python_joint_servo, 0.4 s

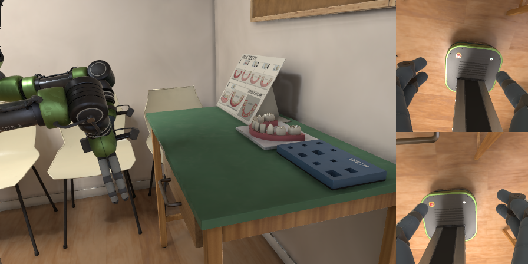R joints -4 -27 123 40 -85 89, 322 -135 810, 17 0 -98, 3 -100 0, 100, tips 0 -59 146, 12 58 147, -12 58 147. L joints -8 -23 121 39 -91 102, 311 121 811, -1 1 -100, 2 -100 -1, 100, tips 0 59 146, 12 -58 147, -12 -59 147. Torso joints 642. Base. Camera 333 -838 1147, 26 92 -30, 96 -28 -4
right.servo_j([-0.073, -0.478, 2.147, 0.690, -1.482, 1.557])
right.gripper.move(0.100)
right.move_thumb(0.000, -0.059, 0.146)
right.move_index(0.012, 0.058, 0.147)
right.move_middle(-0.012, 0.058, 0.147)
left.servo_j([-0.131, -0.401, 2.112, 0.684, -1.589, 1.783])
left.gripper.move(0.100)
left.move_thumb(0.000, 0.059, 0.146)
left.move_index(0.012, -0.058, 0.147)
left.move_middle(-0.012, -0.059, 0.147)
torso.move(0.642)
base.move(0.000, 0.000, 0.000)

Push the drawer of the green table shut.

finish()
